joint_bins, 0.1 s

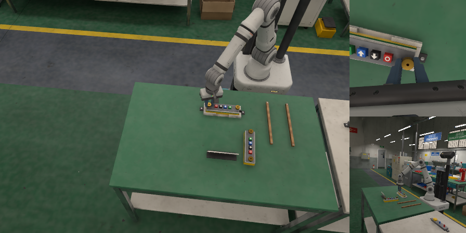R joints 41 19 115 0 46 120, 406 -298 55, 0 0 -100, 32 -95 0, 23. Torso joints 371. Base. Camera 1262 -396 1206, -55 -6 -83, -11 99 0

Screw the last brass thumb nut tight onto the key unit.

128 128 128 128 128 132 0 128 128 128 128
